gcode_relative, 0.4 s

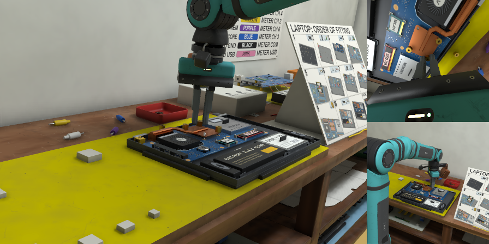R 613 -160 855, 1 0 -100, 90 44 1, 11. Camera 317 675 1086, 36 -90 -27, -91 -39 10

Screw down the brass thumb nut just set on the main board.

G91 G1 X0.1 Y0.1 Z0.0 A-0.2 B0.4 C-2.2 S20.7
